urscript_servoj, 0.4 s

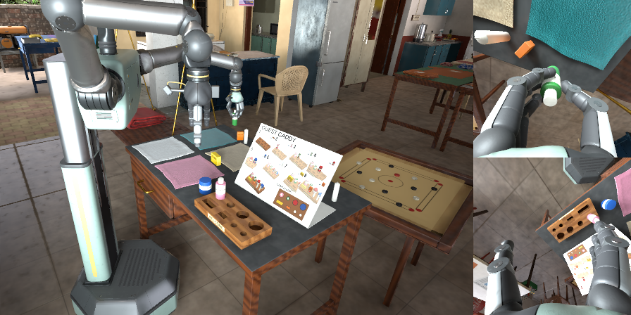R joints -1 138 10 110 -76 47 31, 410 -434 1220, 0 0 -100, 0 100 0, 126, tips 0 -75 145, 23 74 147, 0 74 147, -23 74 147. L joints 102 51 -122 55 -74 19 55, 592 545 934, 1 0 -100, -77 64 -1, 27, tips 0 22 144, 23 -3 145, 0 -22 147, -23 -6 146. Torso joints 755. Base. Camera 443 -1296 1565, 8 89 -45, 100 -7 4
servoj([-0.0205, 2.4103, 0.1688, 1.9175, -1.3227, 0.8203, 0.5410]) # right
rq_move(0) # right
set_thumb([0.000, -0.075, 0.145]) # right
set_index([0.023, 0.074, 0.147]) # right
set_middle([0.000, 0.074, 0.147]) # right
set_ring([-0.023, 0.074, 0.147]) # right
servoj([1.7717, 0.8863, -2.1308, 0.9580, -1.2909, 0.3336, 0.9681]) # left
rq_move(201) # left
set_thumb([0.000, 0.022, 0.144]) # left
set_index([0.023, -0.003, 0.145]) # left
set_middle([0.000, -0.022, 0.147]) # left
set_ring([-0.023, -0.006, 0.146]) # left
set_torso([0.755])
set_base([0.000, 0.000, 0.0000])

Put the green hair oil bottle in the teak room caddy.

servoj([-0.0204, 2.4082, 0.1682, 1.9190, -1.3216, 0.8180, 0.5423]) # right
servoj([1.9238, 1.0134, -2.1236, 1.3508, -1.3511, 0.2322, 0.9347]) # left
rq_move(232) # left
set_thumb([0.000, 0.011, 0.140]) # left
set_index([0.023, -0.002, 0.144]) # left
set_middle([0.000, -0.011, 0.144]) # left
set_ring([-0.023, -0.001, 0.145]) # left
set_torso([0.756])
set_base([0.000, 0.000, 0.0003])
